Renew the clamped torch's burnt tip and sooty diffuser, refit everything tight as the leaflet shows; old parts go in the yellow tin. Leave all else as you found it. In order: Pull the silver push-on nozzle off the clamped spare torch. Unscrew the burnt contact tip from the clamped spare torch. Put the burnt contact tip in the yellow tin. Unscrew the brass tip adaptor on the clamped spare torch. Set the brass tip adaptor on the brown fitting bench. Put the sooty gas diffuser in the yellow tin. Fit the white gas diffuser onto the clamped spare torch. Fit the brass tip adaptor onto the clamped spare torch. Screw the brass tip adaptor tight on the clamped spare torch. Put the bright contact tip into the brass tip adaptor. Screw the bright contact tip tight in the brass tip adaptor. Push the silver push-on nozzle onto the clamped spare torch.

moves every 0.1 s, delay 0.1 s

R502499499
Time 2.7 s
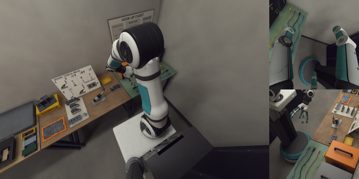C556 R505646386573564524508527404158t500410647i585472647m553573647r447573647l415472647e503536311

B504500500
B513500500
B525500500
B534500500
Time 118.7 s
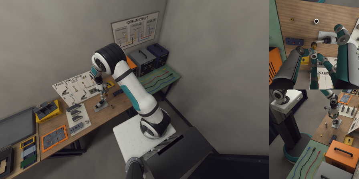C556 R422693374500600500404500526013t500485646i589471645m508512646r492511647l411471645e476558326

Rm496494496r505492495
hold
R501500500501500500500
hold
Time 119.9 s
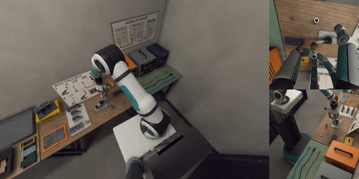C556 R422696375500600501404500526013t500485646i589471645m508512646r492511647l411471645e474559326

R502505499
R501505500
R501505500
R501505500
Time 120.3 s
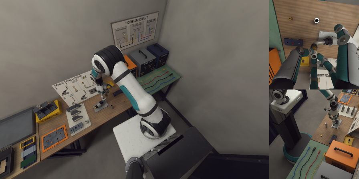C556 R422699374501600501404500526013t500484646i589471645m508512646r492511647l411471645e473561327

R501504499
R501504499
R501504500m497495497r506493495
R501503500
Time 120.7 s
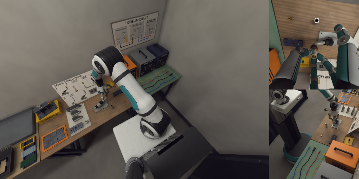C556 R422701374500600501404500526013t500484646i589471645m508511646r492511647l411471645e473562328

R501502500
R501501499
R501503499
R501505500t499511494m496494496r506492494
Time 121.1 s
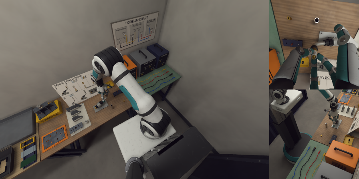C556 R422702375500600501404500526013t500484646i589471645m508511646r493511646l411471645e472563328

R501499500t499512493m495493496r506491494
hold
R501499499
Rt500513493
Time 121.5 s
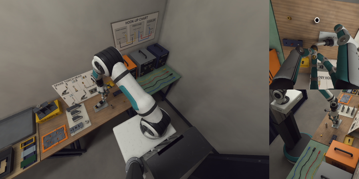C556 R422702375500600501404500526012t500484646i589471645m509511646r493510646l411471645e472563328

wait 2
Rt500510495m496495497r505493496
Rt500504498m499498499r502497498
Rt500499500m501500500r500501500
Rm501501500
Rr500501500
R502497499t500500499m501501500r499501500
R503487499501500501500t500498499i503499499m502503500r498503500l497499499
R505476500502500503500t500493499i509497495m504506500r495507499l491497496
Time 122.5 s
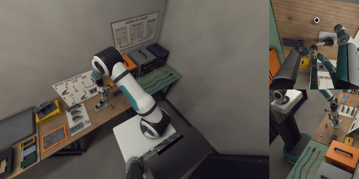C556 R422702374500600501404500526016t500482647i589471645m509512646r492512647l411471645e472563328

R518476499506499506500t500491500i513496492m505508500r494508500l485495491
R533483499509498509500t500494501i513496492l484495490
R547497499510497509500i511497493m503504501l486496490
R553510500509497507500i511497492l491497493
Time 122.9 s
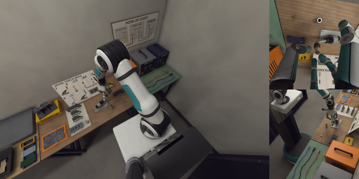C556 R429693375492599509404490524033t500474646i600467638m514519646r486519646l398466637e481552323

R552523500504496501500r499501500l495498495
R548531500498496496500i506498495l497499497
R543538501495496494500
R539542500494496493500
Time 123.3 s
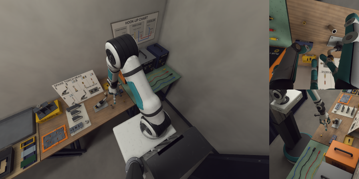C556 R449702375488598514403485518036t500473647i611464631m515521647r485521646l389464630e487551328

R532547500493496493500l499500499
R526550500493496494500
R519551500494497495500
R512548500496497497500
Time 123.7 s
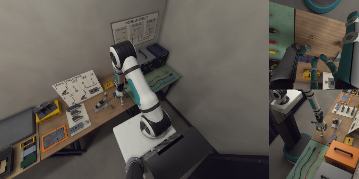C556 R465725375498600502401497512036t500473647i613463629m515521647r485521646l388463629e485569344

R506537500
R504524500500499500500
R502512499
hold
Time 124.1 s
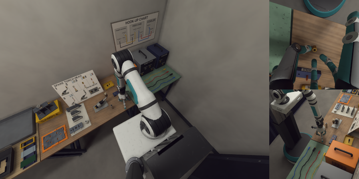C556 R467739375500600500400500510036t500473647i613463629m515521647r485521646l387463629e483579349

hold
hold
hold
R501505500500489500500t500505499m498497500r502497500
R500512499500480500500t500506499m497496500r503496500
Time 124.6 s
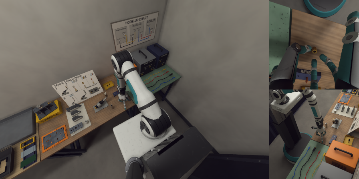C556 R467740374500600500400500510036t500473647i613463629m515521647r485521646l387463629e482580349

R500515499500485500500t500506500m497496500
R501513499t500504500m496496500r503496500
R501507500501499500500t500504500m496496500r503496500
R501502500t500505500m497495500r503496500
